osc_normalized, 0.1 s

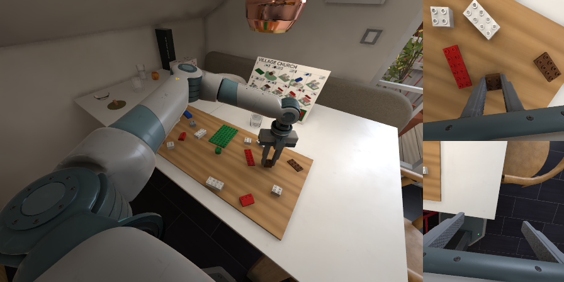R 420 -311 330, 0 0 -100, 0 -100 0, 128. L 617 133 33, 0 0 -100, 54 -84 0, 31. Base. Head 38 43. Camera 120 50 576, 57 45 -69, 62 -78 0

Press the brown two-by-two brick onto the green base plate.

[0.000, 0.000, 0.000, 0.000, 0.000, 0.000, -1.00, 0.009, 0.038, 0.088, 0.001, 0.002, -0.028, 0.68, 0.000, 0.000, 0.000, 0.000, 0.000]
